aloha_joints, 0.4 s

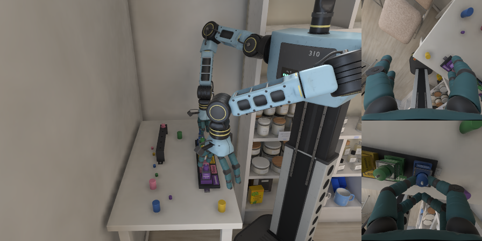R joints 17 103 -77 125 -123 36 -22, 210 -419 91, 0 0 -100, -44 -90 0, 14, tips 19 -14 129, 19 16 130, -19 4 126, -19 -5 126. L joints 101 3 -120 68 -68 67 -33, 520 0 243, 0 0 -100, 0 -100 0, 112, tips 19 66 131, 19 -66 131, -19 -66 131, -19 66 131. Torso joints 896. Base. Camera 958 430 741, -51 -73 -46, -81 59 -4
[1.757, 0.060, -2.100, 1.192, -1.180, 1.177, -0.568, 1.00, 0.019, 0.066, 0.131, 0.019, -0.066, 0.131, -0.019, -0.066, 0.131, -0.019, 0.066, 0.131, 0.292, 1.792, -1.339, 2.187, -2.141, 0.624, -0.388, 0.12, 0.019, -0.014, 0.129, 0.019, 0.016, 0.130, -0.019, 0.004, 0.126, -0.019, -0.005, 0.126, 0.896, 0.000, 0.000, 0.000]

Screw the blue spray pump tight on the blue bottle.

[1.756, 0.059, -2.100, 1.191, -1.180, 1.177, -0.568, 1.00, 0.019, 0.066, 0.131, 0.019, -0.066, 0.131, -0.019, -0.066, 0.131, -0.019, 0.066, 0.131, 0.390, 1.742, -1.379, 2.179, -2.128, 0.695, 0.704, 0.00, 0.019, 0.017, 0.109, 0.019, -0.030, 0.092, -0.019, -0.028, 0.097, -0.019, 0.029, 0.097, 0.896, 0.000, 0.000, 0.000]
